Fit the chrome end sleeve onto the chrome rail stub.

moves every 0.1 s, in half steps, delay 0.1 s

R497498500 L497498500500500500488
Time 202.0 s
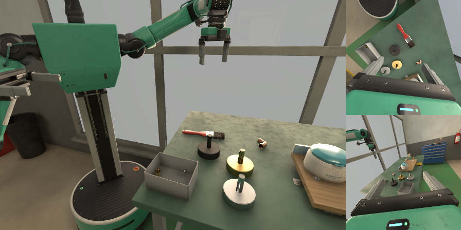C525 R418523352600507501501502400110e312589385 L540522429501600500588500547110e531464522

L491496492499504499500
L484494479497508497487
L473494459496516496500
L464492436494524492488
L453488415491530489500
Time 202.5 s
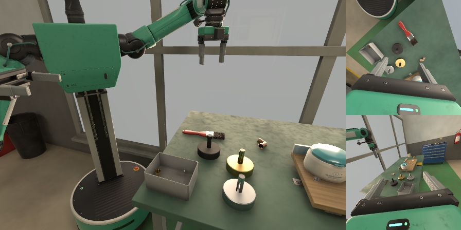C525 R418522352600507501501502400110e312589384 L536521422503600497592498539076e530461518

L443486400490536488488
L438486393487540488500
R497498503 L435484391487542488489
L437484392487542488500
L438484390485542486487e490494408
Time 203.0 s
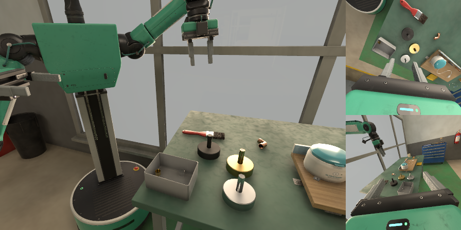C525 R418523352600507501501502400110e312589384 L521518394511598486599489505051e526450496

L440486392485542486500e498516411
L441486396487540488500e503528412
L450488410490534490500e496520422
L459488429491526492500e486506438
L471490452493518493500
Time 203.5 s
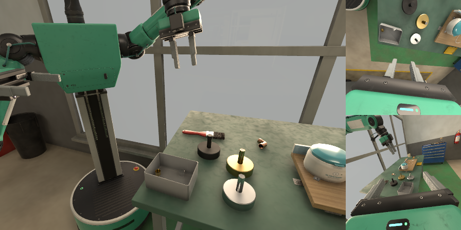C525 R418523352600507501501502400110e312589384 L506516367514595472593478472038e524451473

L483492474496512496500
L493494490
L499498499497502500500
hold
hold
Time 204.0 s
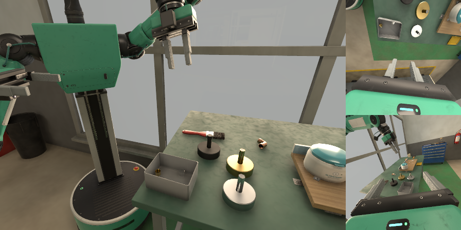C525 R418523352600507501501502400110e312589384 L502515361514594468590475466038e522451468

hold
hold
L497498503
L497496506
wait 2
L499498501
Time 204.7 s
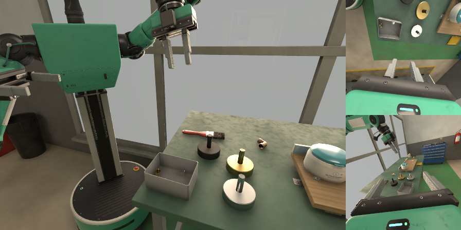C525 R418523352600507501501502400110e312589384 L502514361514594467590475466038e522451468

hold
R499500501
R499504501 L499502501
R499510501e503512500 L499510501e500514494
R497518503e503522497 L499520504e500524494
R500526503e503528497 L500526503e498532496
R500532503e503534497 L499532501e500538494
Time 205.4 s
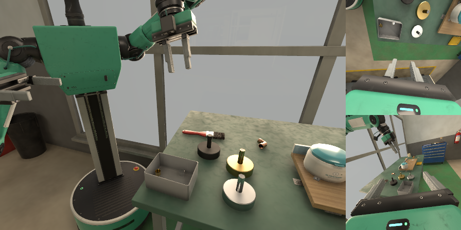C525 R418526352600507501501502400110e312592385 L502518361514594468590475466038e522454468

R499538501e501540499 L499538501e500542494
R499546501e499544504 L499546501e500546494
R499550501e499546507 L499548501e501546493
R499546501e500544506 L499546504e500544494
R499540501e500540500 L499540504e501542496
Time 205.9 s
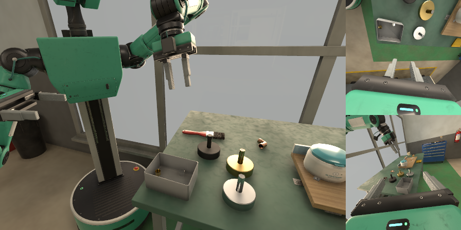C525 R418539352600507501501502400110e311603386 L502530361514594468590475466038e522465468

R499538504e501538499 L500538503e500542494
R499536504e503540497 L499536501e498542496
R499536501e503540497 L499536501e498542496
R499538501e501540499 L499538501e500542494
R499538501e501540499 L500540503e500542494
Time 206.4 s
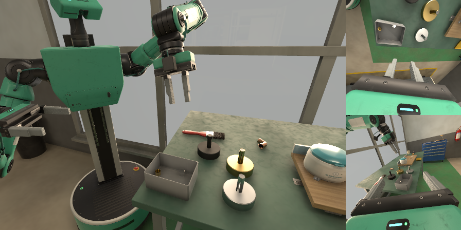C525 R418549352600507501501502400110e311614386 L502541361514594467590475466038e522476468

R500536503e503540497 L500538503e498542496
R499540501e501542499 L499538501e500544494
R499540501e501542499 L499538501e500544494
R499540501e500542500 L497540503e500544494
R500540503e501540499 L497540503e500542494
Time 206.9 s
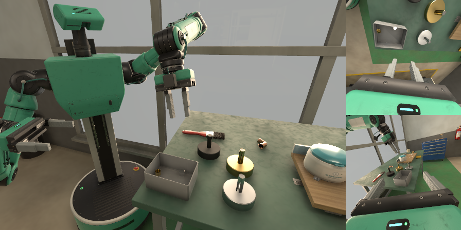C525 R418561352600507501501502400110e311625386 L502552361514594468590475466038e522487468

R500538503e501540499 L500538503e500542494
R499536501e503540497 L500536503e498542496
R499538501e501542499 L499538501e500544494
R499542501e501542501 L499542501e500544494
R499540501e501540501 L499540501e500542494
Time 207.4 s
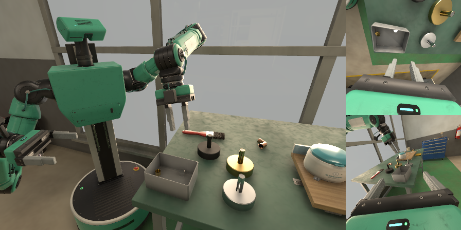C525 R418572352600507501501502400110e311636386 L502564361514594468590475466038e522498468

R499536501e501538499 L499536501e498540496
R500536503e501538499 L499536501e498542496
R500538503e501540499 L500538503e501542496
R499538501e501540499 L500538503e500542497
R499538501e501540499 L499536501e498542496
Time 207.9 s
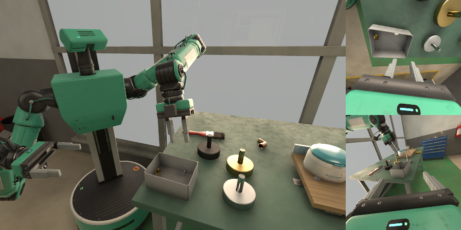C525 R418583352600507501501502400110e311647386 L502575361514594468590475466038e522509468

R499538501e501540499 L499536501e500542494
R499538501e501540499 L499538501e500542494
R499538501e501540499 L500540503e500542497
R499538501e501540499 L499538501e500542497
R499538501e501540499 L499538501e500544494
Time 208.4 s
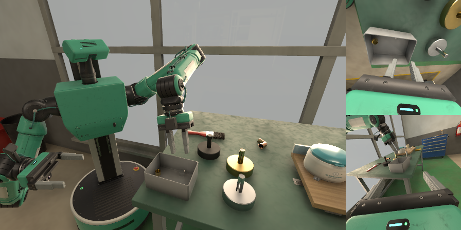C525 R418594352600507501501502400110e311658386 L502586361514594468590475466038e522520468

R499534501e503540497 L499534501e498542496
R500528503e505536491 L499528501e499540499
R500520503e504528493 L499518501e499530499
R499512501e503516497 L500512503e500518497
Re500506500
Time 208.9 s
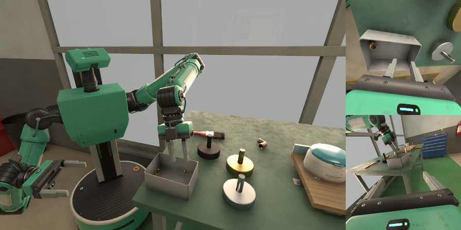C525 R418602352600507501501502400110e312668384 L502593361514594468590475466038e522530468

hold
hold
L499510507506500503500
L499520513514500505500
L501532517522500509500
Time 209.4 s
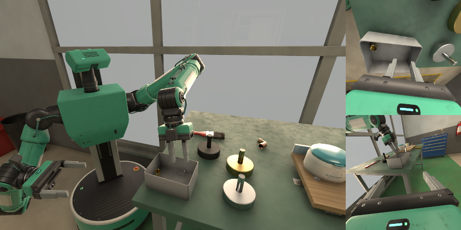C525 R417602352600507501501502400110e312669384 L502595362513595471591477465038e522531468

L501540520527500512500
L502544521529500513500
L504544523527500512500e507532469
L502540521522500509500e509532476
L502536515514500505500e508526483
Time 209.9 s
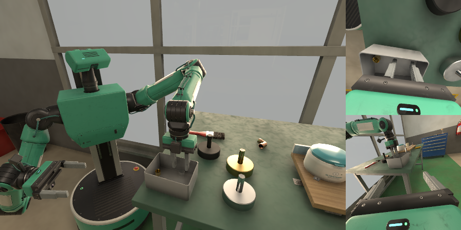C525 R417602352600507501501502400110e312669384 L503607367502600495592496461038e523537461

L502532513507500504500e507518490
L502528510504500501500e505514494
L500524508
L500518506
L502508504
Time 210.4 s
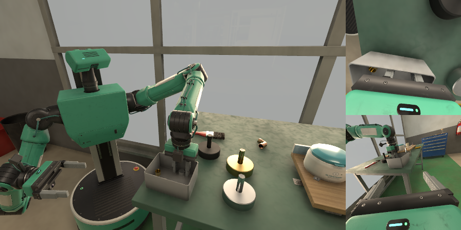C525 R417602352600507501501502400110e312669384 L503615370500600500592500461038e525541459

hold
L499498501
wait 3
L499498501500500500462
hold
hold
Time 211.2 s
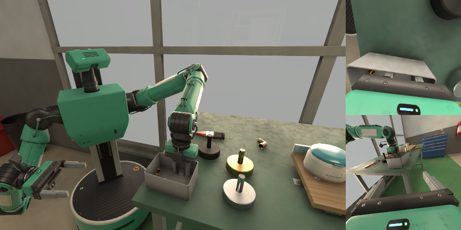C525 R418602352600507501501502400110e312669384 L504616370500600500592500461028e525542459

hold
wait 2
L500482500
L498462496
L496438493e491488497
L494420492500502500500e496496496
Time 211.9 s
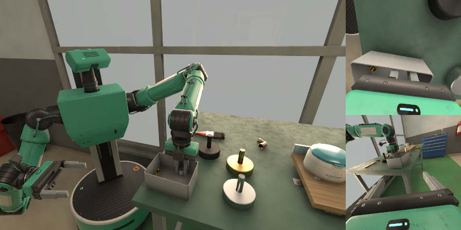C525 R418602352600507501501502400110e312669384 L504612369500600500592500461021e524540459

L501410490500508500500e500504494
L508412491500518500500e503510491
L525442499500540500500e508516497
L544474508500562500500e514522505
L553494514500570500500
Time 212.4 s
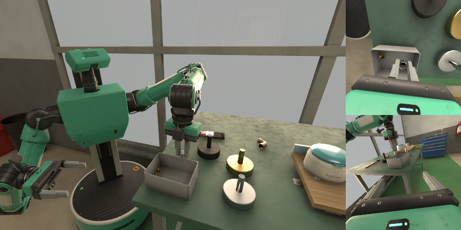C525 R417602352600507501501502400110e312669385 L505591367500600500585500447021e525541459

L551500512500572500500
L549502512500574500500e508504512
L549502512500574500500e506502511
L547504511499574499500e509510511
L546510510497574500500e506506508
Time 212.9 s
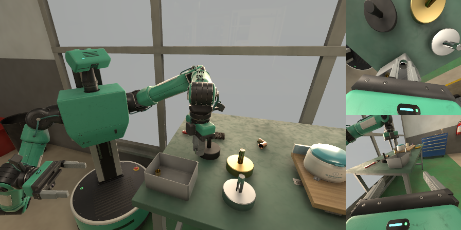C525 R417602352600507501501502400110e312669385 L520591370500600500531501405021e528544463

L540516510500574500500e504506507
L534522510500574500500
L527534506500574500500e509516503
L520540505499572499500e506510503
L513544504499574499500e507518501
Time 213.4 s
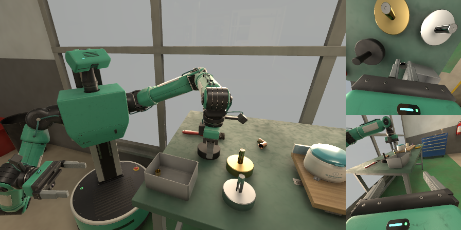C525 R418602352600507501501502400110e312669384 L530597372500600500463500407021e531547465

L510548504500574500500
L509550503499568501500e507518496
L506546503499562501500e503508497
L503536503500546500500
L503530503500530500500
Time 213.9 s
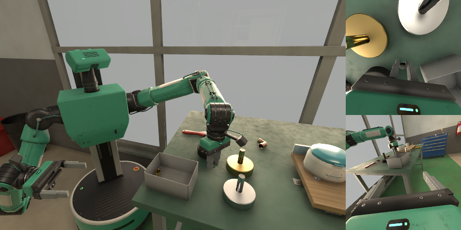C525 R418602352600507501501502400110e312669384 L533610372500600500414500449021e532551466

L501524501499514499500
L499518501499504499500
L497508500
L499502501
hold
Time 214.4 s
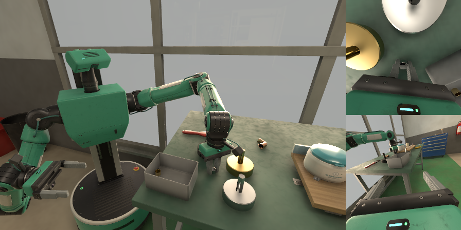C525 R418602352600507501501502400110e312669384 L534617372500600500408500462021e533554466

hold
L499500501501500501513
hold
hold
hold
L499496501494500497500
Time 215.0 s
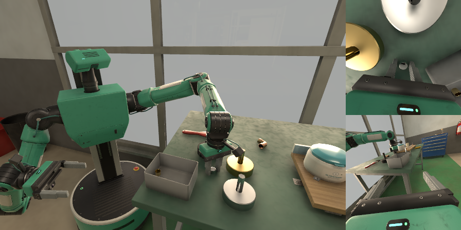C525 R418602352600507501501502400110e312669384 L534617372500600500408500462034e533554466

L499492499484500493500
L499488499474500490500e508490538
L500490500468500487500e507482551
L500494500467500486500e508486554
L501496499464500486500e505486551
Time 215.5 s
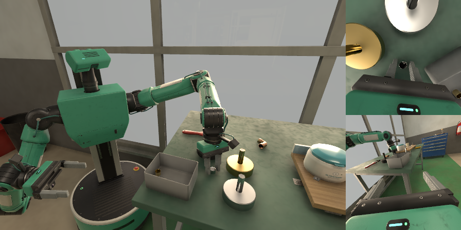C525 R418602352600507501501502400110e312669384 L534615372507598483408500462034e535551474

L500496497467500486500
L499496499471500487500e504496537
L499498499480500492500
hold
hold
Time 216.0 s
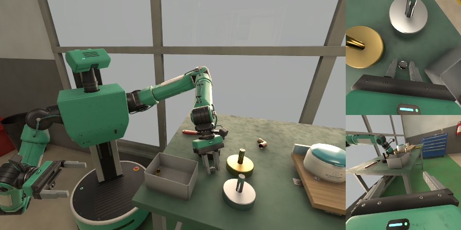C525 R418602352600507501501502400110e312669384 L534615371518589458408500462034e536549486

hold
L499498501500500500466
hold
hold
hold
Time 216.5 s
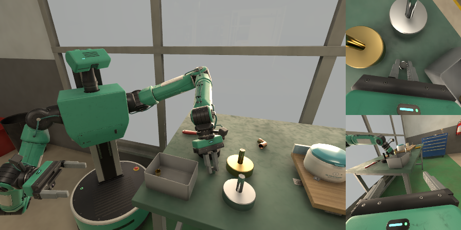C525 R418602352600507501501502400110e312669384 L535615371518589457408500462021e536549486

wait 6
L500482497
L500464494
L501444490
L505430486
L510422477
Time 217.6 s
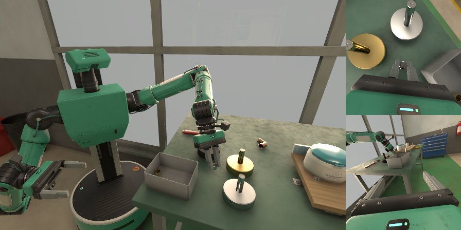C525 R418602352600507501501502400110e312669384 L535607369518589457408500462021e535547486

L514424470499498499500
L522434455499494499500
L528444444500492500500
L529460442500492500500
L525470447499492499500
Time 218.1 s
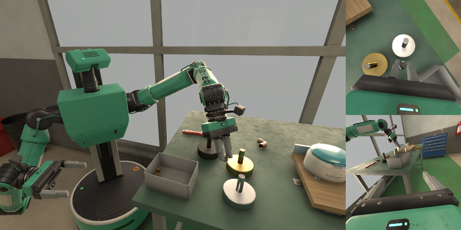C525 R418602352600507501501502400110e312669384 L541589358519589458409500458021e530541476

L520480461499494499500
L512486476499496499500
hold
hold
hold
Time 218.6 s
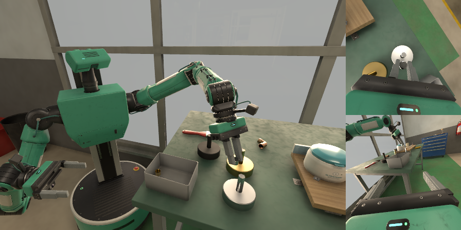C525 R418602352600507501501502400110e312669384 L545586350521588458411500454021e527540466

L504500493
L509504481
L512510473
L513512471
L512510476
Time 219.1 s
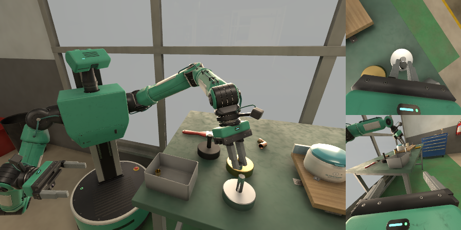C525 R418602352600507501501502400110e312669384 L547587345521588458411500454021e526541462

L508510483
L503510491
L501510499
hold
hold
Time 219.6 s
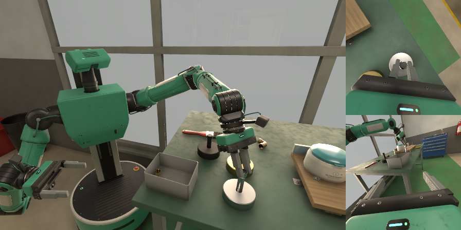C525 R418602352600507501501502400110e312669384 L549591342521588458411500454021e525543458

hold
L496500504
hold
L499500504
L497498503
hold
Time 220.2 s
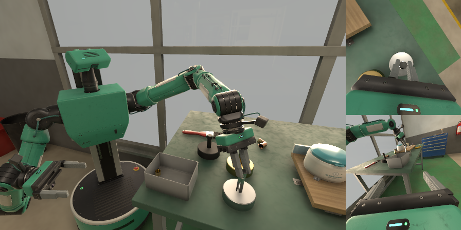C525 R418602352600507501501502400110e312669384 L549591342521588458411500454021e526543458

hold
L499498501
L499500501
L499502501501500501500
hold
L499500501
L499502501
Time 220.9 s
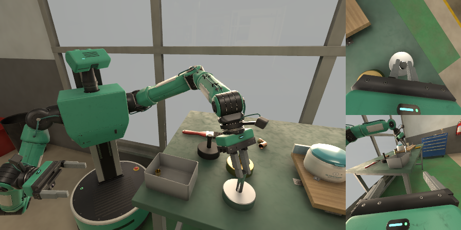C525 R418602352600507501501502400110e312669384 L549592342521589459411500454021e526544458

L499504501
L499504501
L497506503
L497508503
L497508503
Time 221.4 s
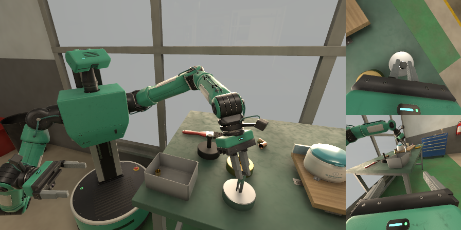C525 R418602352600507501501502400110e312669384 L549593342521589459411500454021e526544458

L497508503
L497508503
L497506503
L497502503
hold
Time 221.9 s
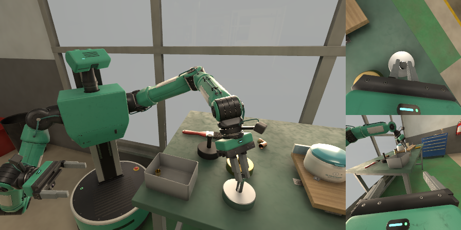C525 R418602352600507501501502400110e312669384 L549595342521588458411500454021e526545458

hold
L499498501500500500500
hold
hold
hold
L499498501500500500525
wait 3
L499492501
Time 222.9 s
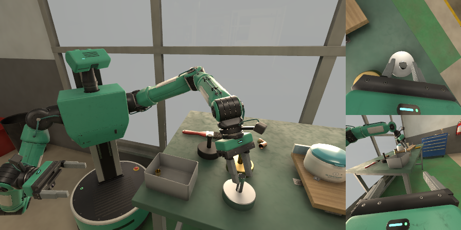C525 R418602352600507501501502400110e312669384 L549595342521588458411500454046e526545458

L499478501
L497458503
L496438504
L493422507e490484493
L492410514e492484500
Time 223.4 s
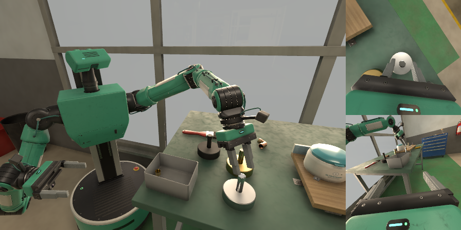C525 R418602352600507501501502400110e312669384 L548585343521588458411500454046e525542458

L491408519e492484500
L492416520e493488499
L491434516e494492497
L493454513e497496494
L496474507e498500493
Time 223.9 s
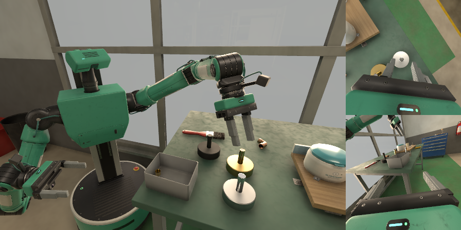C525 R418602352600507501501502400110e312669384 L546564347521588458411500454046e523538460

L499488504e498502493
Le498502493
hold
hold
hold
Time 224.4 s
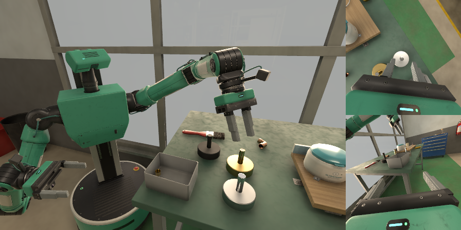C525 R418602352600507501501502400110e312669384 L546562347521589458411500454046e523538460

hold
hold
hold
hold
hold
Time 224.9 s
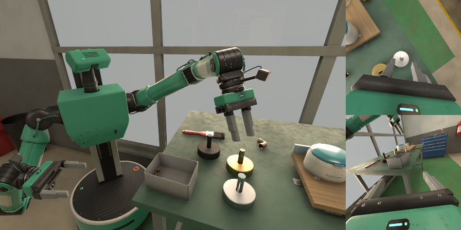C525 R418602352600507501501502400110e312669384 L546562347521589458411500454046e523538460

done
